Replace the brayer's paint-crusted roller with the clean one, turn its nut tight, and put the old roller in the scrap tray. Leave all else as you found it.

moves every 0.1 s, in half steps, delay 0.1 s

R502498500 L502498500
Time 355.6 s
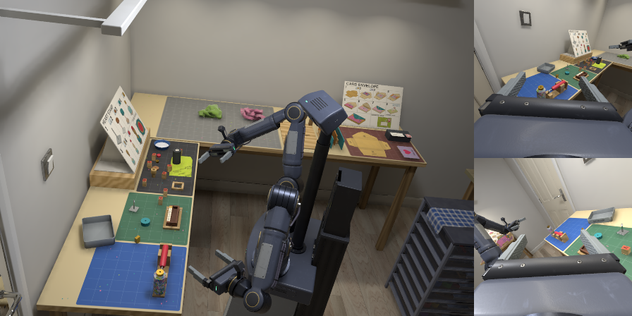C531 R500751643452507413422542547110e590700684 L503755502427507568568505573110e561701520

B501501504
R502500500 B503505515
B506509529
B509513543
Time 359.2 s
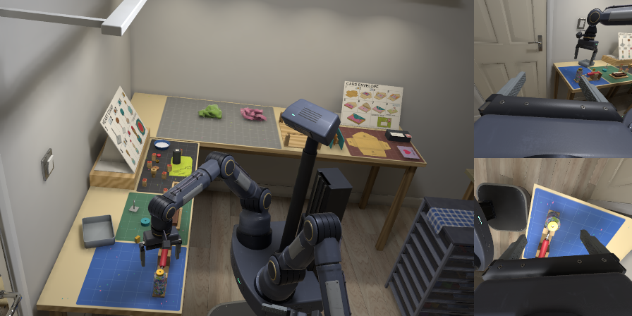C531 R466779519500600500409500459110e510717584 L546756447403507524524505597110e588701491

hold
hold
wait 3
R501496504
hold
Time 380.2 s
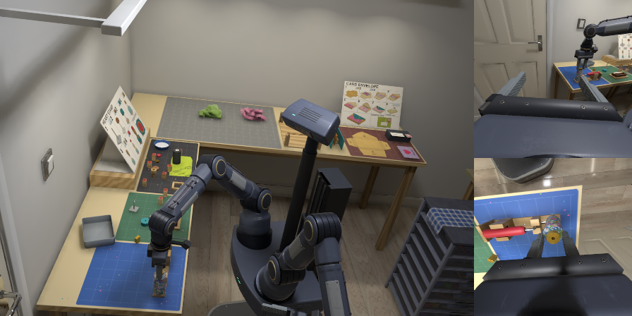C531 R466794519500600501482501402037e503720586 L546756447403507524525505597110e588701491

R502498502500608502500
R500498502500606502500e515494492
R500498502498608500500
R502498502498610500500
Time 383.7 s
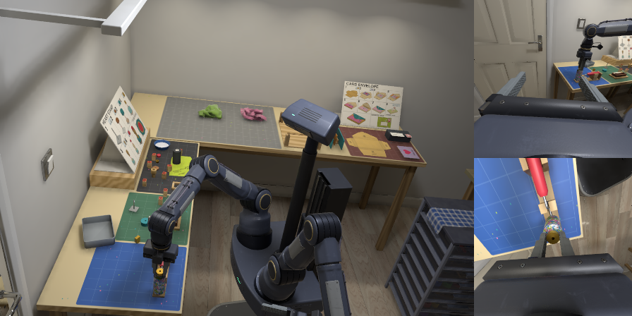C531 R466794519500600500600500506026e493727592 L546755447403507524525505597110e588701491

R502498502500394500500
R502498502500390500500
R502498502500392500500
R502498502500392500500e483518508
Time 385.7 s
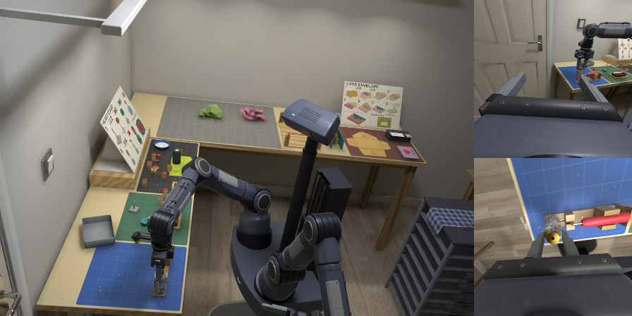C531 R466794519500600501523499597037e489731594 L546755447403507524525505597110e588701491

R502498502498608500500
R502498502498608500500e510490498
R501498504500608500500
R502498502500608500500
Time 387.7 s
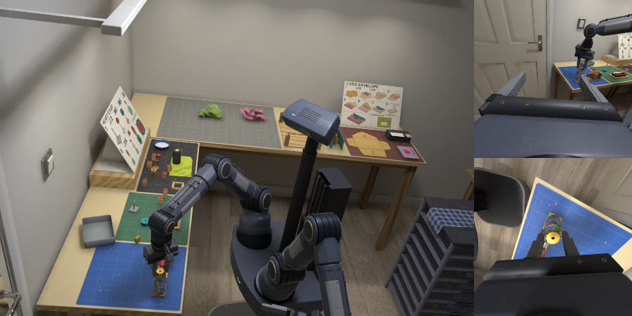C531 R466794519500600500410501456037e507719584 L546755447403507524525505597110e588701491

R502498502500598500500
R502498502500560500500
R502498502500524500500
R502498502
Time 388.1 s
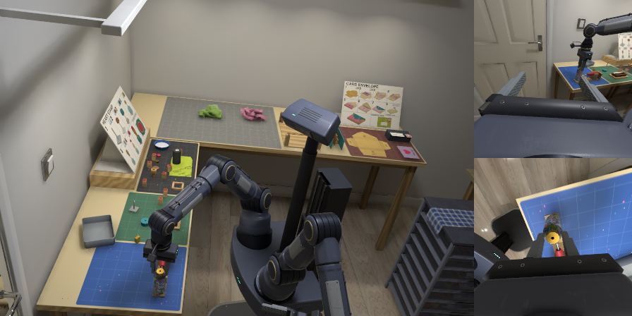C531 R466794519500600500401500513037e511717581 L546755447403507524525505597110e588701491

R500498502500498502463
hold
hold
hold
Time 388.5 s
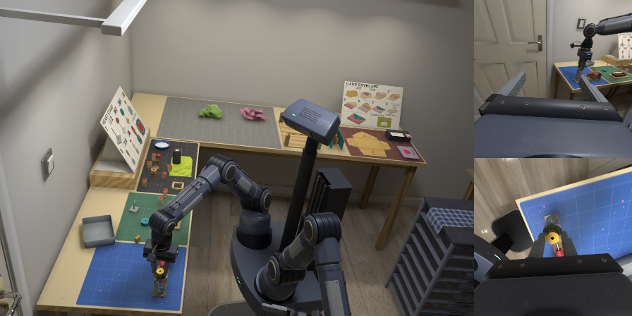C531 R466794519500600500401499513027e511717581 L546755447403507524525505597110e588701491

hold
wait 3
R502498502500454500500
R502498502500408498500
R502498502500392498500
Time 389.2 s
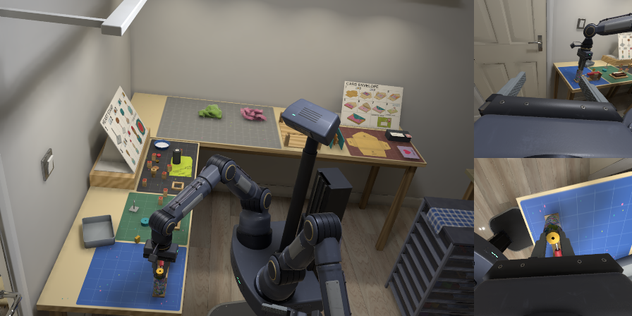C531 R466794519499600500401500488026e509718582 L546755447403507524525505597110e588701491

R502498502500394500500e475508518
R501498504500392500500
R501498504500394498500
R502498502500392500500
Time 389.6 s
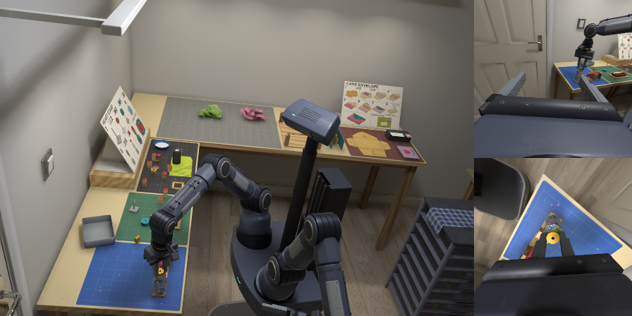C531 R466793519500600500441500419026e504719586 L546756447403507524525504597110e588701491

R502498502500392500500
R502498502500392500500
R502498502502394500500
R502498502502392500500
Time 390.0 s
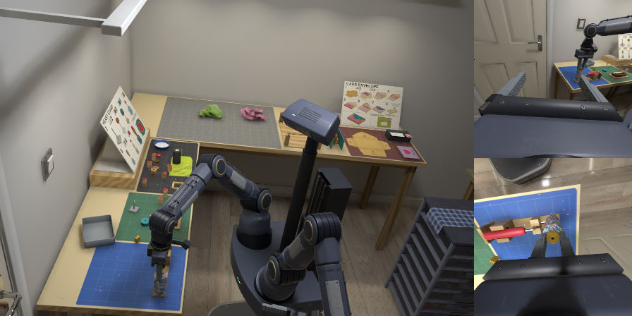C531 R466793519500600500509500400026e501721588 L546755447403507524525505597110e588701491

R501498504500390500500
R499498504500394500500
R502498502502394500500e479518507
R502498502502394500500
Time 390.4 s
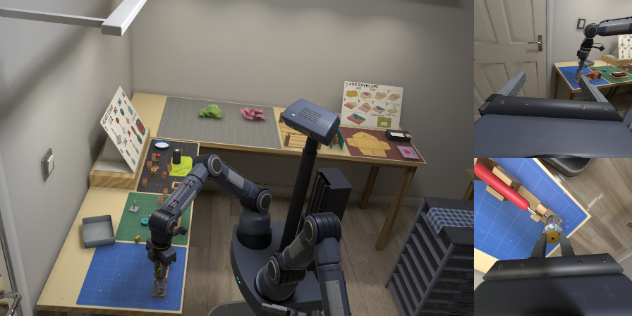C531 R466793519500600500585500448026e496724591 L546755447403507524525505597110e588701491

R502498502500394500500
R502498502500394500500
R502498502500390500500
R500498502500394500500
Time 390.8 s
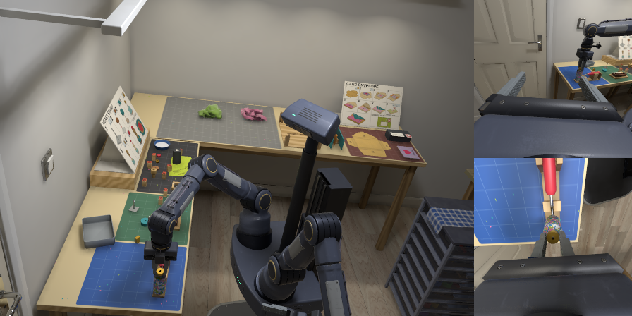C531 R466793519500600500597500526026e493727592 L546755447403507524525505597110e588701491

R500498502500390500500
R502498502500392500500e481520507
R502498502500392500500
R502498502498390500500
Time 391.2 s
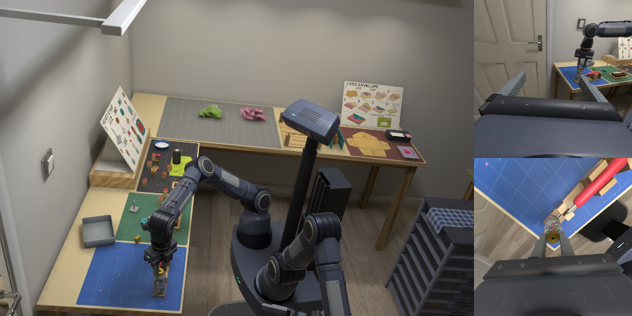C531 R466793519500600501546499589026e489731594 L546755447403507524525505597110e588701491

R502498502498394500500
R502500502500392500500
R502498502500400500500
R502494502500440500500
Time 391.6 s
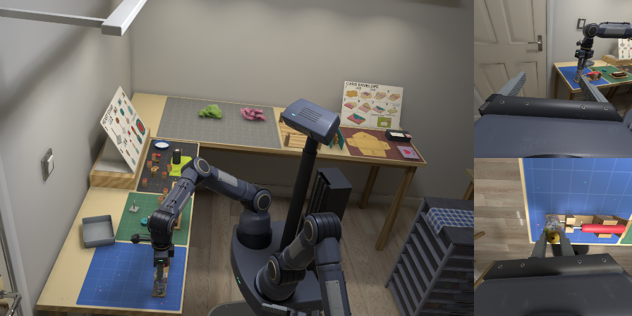C531 R466793519500600500475500597026e487733594 L546755447403507524525505597110e588701491

R502492502500480500500
hold
R502496502
hold
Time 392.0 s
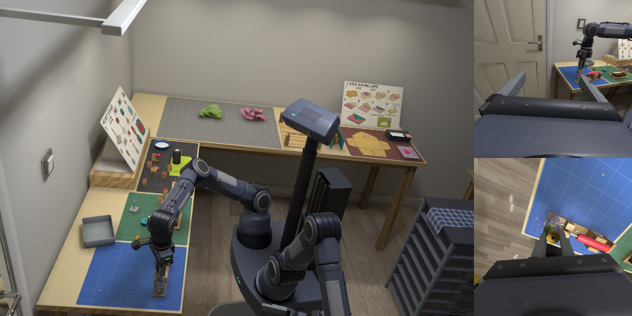C531 R466792519500600500450500587026e487734594 L546756447403507524525505597110e588701491

hold
R502486502500524500500
R500472502500550500500
R495464503500572502500e511488496
R487466508500586500500
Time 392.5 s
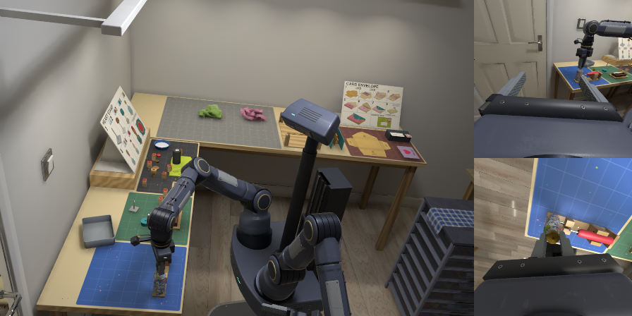C531 R466789519500600500474500597026e489731594 L546755447403507524525505597110e588701491

R474476512500592500500
R461488514500594500500
R457496516500596500500
R455500517500598502500
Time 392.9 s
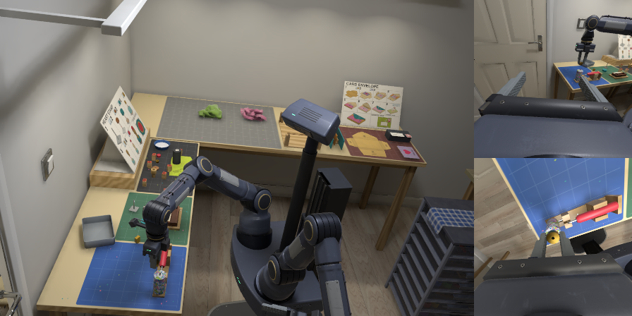C531 R461785521500600500535499594026e490730593 L546755447403507524525505597110e588701491

R457504518500598502500
R461508514500596500500
R468516513500596500500
R476524511500594502500e492512499
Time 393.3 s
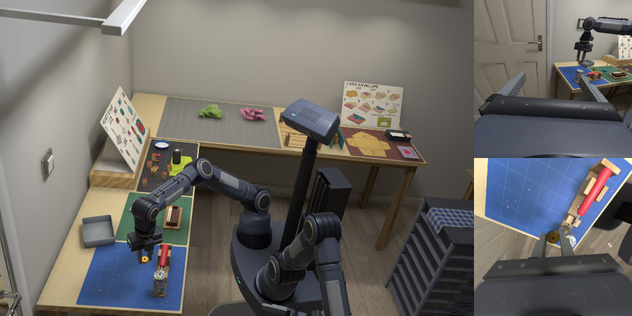C531 R450786524500600500593499536026e490731591 L546755447403507524524505597110e588701491

R484530510500596502500
R489536506498596500500
R495542503498596500500
R500548502500598500500
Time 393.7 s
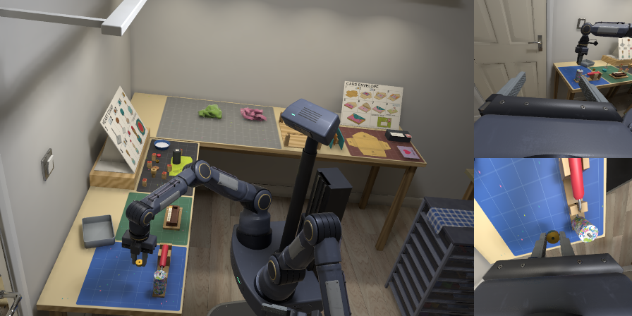C531 R446794525500600500594500465026e489733591 L546755447403507524525505597110e588701491

R502550502500598500500
R502550502500596500500
R502546502498588500500
R502542502498576502500
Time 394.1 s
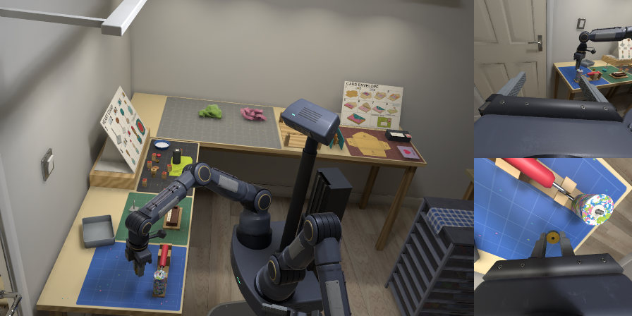C531 R446804525500600500552500415026e489734590 L546755447403507524525505597110e588701491

R500542502500546502500
R502546502500520500500
R502538502e488520500
R502530502500502500520
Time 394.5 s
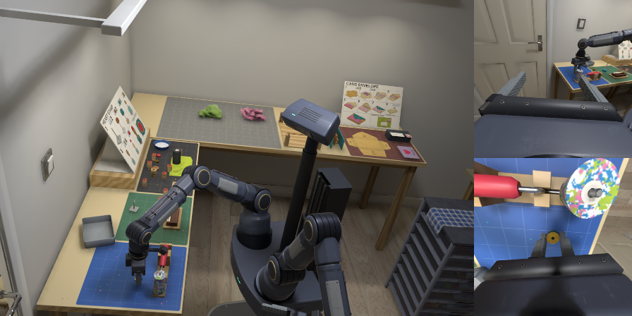C531 R446816525500600500517500401026e488736589 L546756447403507524525504597110e588701491

R500516502
hold
hold
hold
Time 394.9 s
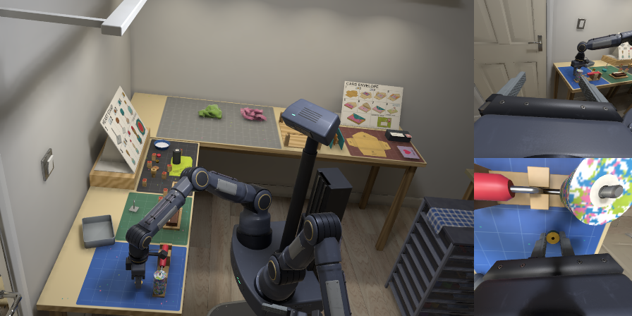C531 R446818525500600500516500401026e487737589 L546755447403507524524505597110e588701491

hold
hold
hold
hold
R502478502495492503524
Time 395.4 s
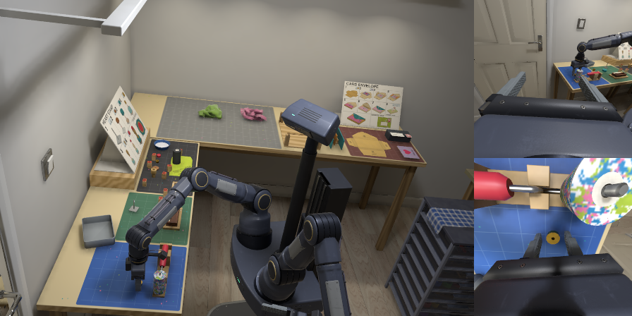C531 R446819525500600500516500401046e487738588 L546755447403507524525505597110e588701491

R500456500493484507500
R498434500491478509500
R498424498488474512500
R500418498488474514500
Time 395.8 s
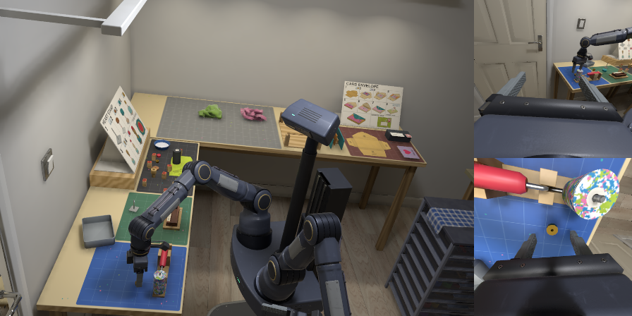C531 R446808525495600494529496404070e489732592 L546755447403507524525505597110e588701491

R504416499488472514500
R512426498487470516500
R522440499489472517500
R538458500491472517500
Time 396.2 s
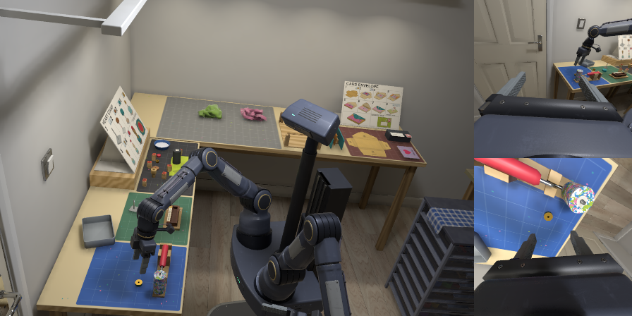C531 R448790524484597481552492415070e495720603 L546755447403507524525505597110e588701491

R555472500491472517500
R569486500491472519500
R573498499491474519500e531466537
R563510495493476517500
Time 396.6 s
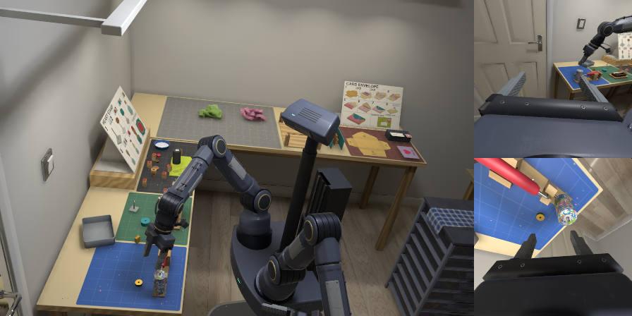C531 R462787523476593471570496428070e503711611 L546755447403507524525505597110e588701491

R546522493496480516500
R522538487497490508500
R504550484
R492556483500500500500
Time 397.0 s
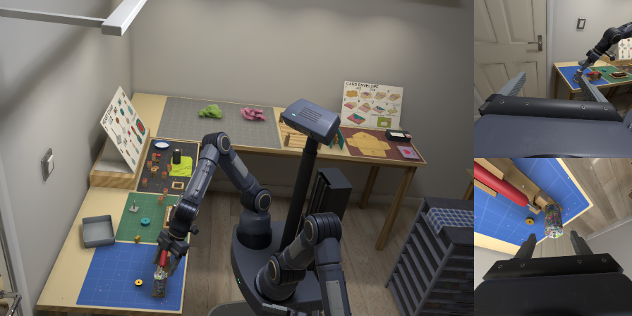C531 R467795520472590467576500435070e503711609 L546756447403507524525504597110e588701491

R487552482
R486546486
R490536488
R495518495
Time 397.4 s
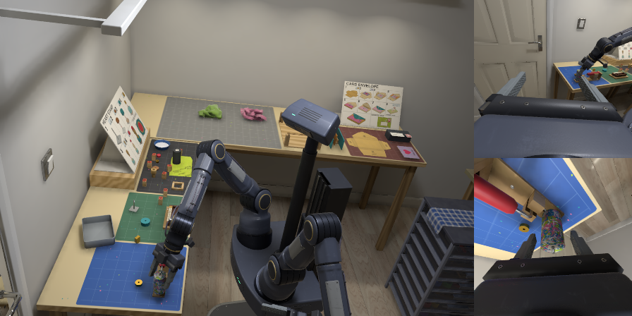C531 R464806516472590467576500435070e500716603 L546756447403507524524505597110e588701491

R500504500
hold
R502498502500500500460
R502498502500500500460
R502498502500500500460
hold
